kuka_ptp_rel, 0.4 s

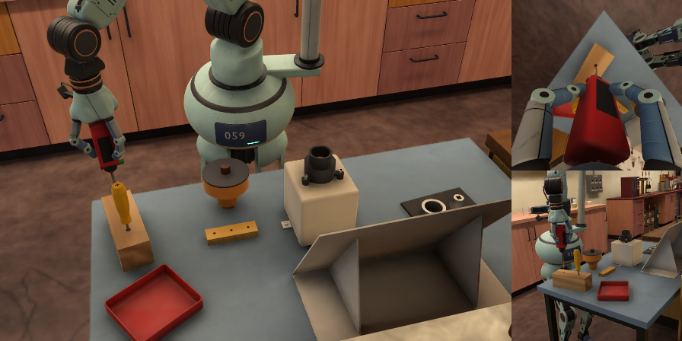R joints 38 20 100 8 55 -155, 375 -289 235, 0 3 -100, -39 92 3, 41, tips 0 -26 145, 24 16 145, -28 14 146. Torso joints 261. Base. Camera 1325 11 886, -79 2 -61, 4 100 -3

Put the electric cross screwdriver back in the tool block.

PTP_REL {A1 0.15, A2 0.67, A3 0.13, A4 0.12, A5 -0.75, A6 -0.30}
GRIP(26.0)
